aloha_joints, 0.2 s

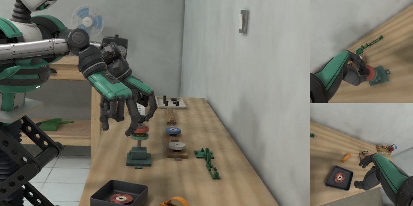R joints 94 89 -77 107 -111 70 -138, 509 -457 998, 0 0 -100, 94 -35 0, 53, tips 14 13 125, 24 80 126, 6 81 126, -10 40 66, -22 38 59. L joints 94 -1 -87 84 49 -101 100, 505 -118 940, 0 -1 -100, -94 -33 0, 26, tips 15 -24 124, 24 -65 126, 6 -66 126, -10 -43 56, -22 -42 51. Torso joints 223. Base. Camera 733 -1433 1282, -14 97 -22, 99 15 4
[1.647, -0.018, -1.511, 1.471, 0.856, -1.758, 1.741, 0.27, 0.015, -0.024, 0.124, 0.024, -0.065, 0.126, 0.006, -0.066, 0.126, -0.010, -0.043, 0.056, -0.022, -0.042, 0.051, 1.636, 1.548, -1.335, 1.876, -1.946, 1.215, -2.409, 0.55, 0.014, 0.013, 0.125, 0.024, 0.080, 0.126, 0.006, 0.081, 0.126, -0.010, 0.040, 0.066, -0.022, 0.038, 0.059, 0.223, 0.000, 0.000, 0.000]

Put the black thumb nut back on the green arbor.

[1.645, -0.019, -1.512, 1.469, 0.855, -1.756, 1.741, 0.12, 0.017, -0.042, 0.120, 0.023, -0.056, 0.123, 0.006, -0.057, 0.123, -0.010, -0.042, 0.056, -0.021, -0.041, 0.052, 1.636, 1.547, -1.336, 1.875, -1.946, 1.214, -2.409, 0.55, 0.015, 0.013, 0.125, 0.024, 0.081, 0.126, 0.006, 0.081, 0.126, -0.010, 0.041, 0.065, -0.021, 0.038, 0.059, 0.223, 0.000, 0.000, 0.000]
